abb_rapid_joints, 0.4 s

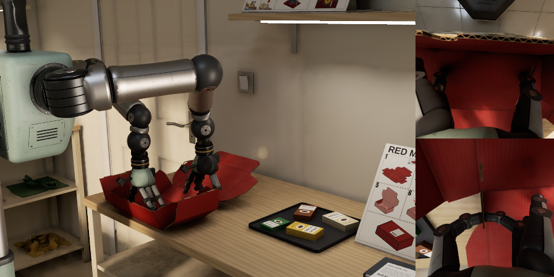R joints 97 24 -120 88 -60 4 64, 577 -145 65, 6 2 -100, -1 100 2, 0, tips 0 -11 129, 23 87 141, 0 4 131, -23 84 143. L joints 88 10 -117 101 -64 -7 89, 427 16 17, 0 0 -100, 2 100 0, 126, tips 0 76 145, 23 -103 129, 0 -76 146, -23 -103 129. Torso joints 844. Base. Camera -553 -1476 685, 63 74 -24, 75 -66 -3
T_ROB_R: MoveAbsJ [96.6,24.0,-120.4,88.2,-59.6,4.0,64.1], vmax, fine, tool0;
T_ROB_R: g_MoveTo 0.0;
T_ROB_R: Set_thumb [0.0,-10.6,128.6];
T_ROB_R: Set_index [23.0,87.5,141.0];
T_ROB_R: Set_middle [0.0,4.4,130.5];
T_ROB_R: Set_ring [-23.0,83.6,143.3];
T_ROB_L: MoveAbsJ [88.3,9.9,-116.6,101.0,-63.8,-6.6,88.8], vmax, fine, tool0;
T_ROB_L: g_MoveTo 126.1;
T_ROB_L: Set_thumb [0.0,75.9,144.6];
T_ROB_L: Set_index [23.0,-102.5,128.9];
T_ROB_L: Set_middle [0.0,-75.8,146.1];
T_ROB_L: Set_ring [-23.0,-102.6,129.2];
Set_torso [844.0];
Set_base [0.0,0.0,0.0];

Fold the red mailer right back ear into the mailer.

T_ROB_R: MoveAbsJ [96.2,30.9,-122.1,107.9,-53.4,-21.5,72.0], vmax, fine, tool0;
T_ROB_R: Set_thumb [0.0,6.9,115.2];
T_ROB_R: Set_index [23.0,86.8,141.4];
T_ROB_R: Set_middle [0.0,-22.7,106.6];
T_ROB_R: Set_ring [-23.0,88.3,139.8];
T_ROB_L: MoveAbsJ [87.4,8.4,-117.5,99.0,-64.4,-6.8,89.6], vmax, fine, tool0;
T_ROB_L: g_MoveTo 119.1;
T_ROB_L: Set_thumb [0.0,72.6,145.9];
T_ROB_L: Set_index [23.0,-102.6,128.8];
T_ROB_L: Set_middle [0.0,-66.9,149.1];
T_ROB_L: Set_ring [-23.0,-102.4,129.5];
Set_base [0.1,0.0,0.0];
